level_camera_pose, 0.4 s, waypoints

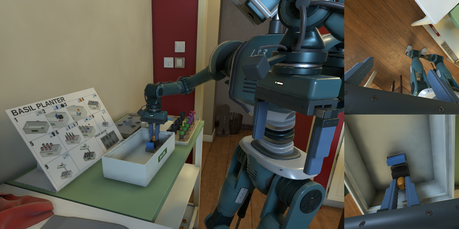R -79 379 872, -2 100 0, -94 -1 34, 16. L 181 154 315, 0 100 1, -25 -1 97, 110. Base. Camera 447, 0 30 95, 100 0 0
R480595468498600500406499534016 L545539329500600501475499597110 B500500500

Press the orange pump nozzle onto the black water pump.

R480595468498600500406498534000 L545538329
